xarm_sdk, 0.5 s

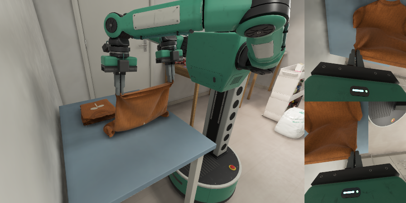R 446 71 232, 4 25 -97, -100 1 -4, 3. L 684 79 228, 11 6 -99, -99 0 -11, 3. Base. Camera 845 564 433, -47 -76 -44, -85 52 0
right.set_servo_cartesian([445.9, 71.2, 231.7, -177.8, 14.3, -89.7])
right.set_gripper_position(23)
left.set_servo_cartesian([683.8, 79.1, 227.8, -173.5, 3.2, -89.8])
left.set_gripper_position(26)
base.move(0.0, 0.0, 0.0)

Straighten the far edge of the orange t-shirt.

right.set_servo_cartesian([445.8, 99.3, 202.8, -178.4, 13.4, -89.9])
right.set_gripper_position(0)
left.set_servo_cartesian([682.8, 106.9, 198.6, -174.0, 2.9, -89.8])
left.set_gripper_position(28)
